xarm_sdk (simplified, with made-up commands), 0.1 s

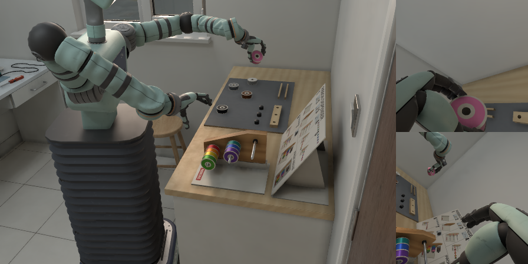R 399 -304 338, 35 36 -87, 62 61 50, 81, tips 13 -10 103, 18 89 104, 3 90 105. L 627 257 321, 17 23 -96, -80 -53 -27, 50, tips 12 -7 105, 18 -69 105, 3 -70 105. Base. Camera 483 -1322 875, -7 86 -51, 100 6 -5
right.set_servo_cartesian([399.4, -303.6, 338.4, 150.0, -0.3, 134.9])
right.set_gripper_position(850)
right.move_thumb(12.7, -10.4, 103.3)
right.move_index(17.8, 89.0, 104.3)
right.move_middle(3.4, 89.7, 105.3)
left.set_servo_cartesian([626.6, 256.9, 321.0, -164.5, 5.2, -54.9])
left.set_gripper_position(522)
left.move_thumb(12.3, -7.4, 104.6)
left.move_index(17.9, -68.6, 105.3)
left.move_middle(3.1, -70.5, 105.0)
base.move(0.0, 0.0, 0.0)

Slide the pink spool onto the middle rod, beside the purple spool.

right.set_servo_cartesian([397.9, -304.1, 339.0, 149.9, -0.2, 134.9])
right.move_thumb(12.6, -10.3, 103.3)
right.move_middle(3.4, 89.6, 105.3)
left.set_servo_cartesian([625.0, 256.5, 322.1, -164.4, 5.1, -54.8])
left.set_gripper_position(365)
left.move_thumb(12.7, -21.4, 103.6)
left.move_index(17.0, -59.1, 104.5)
left.move_middle(3.3, -64.9, 104.1)
base.move(-10.1, -45.6, -6.3)
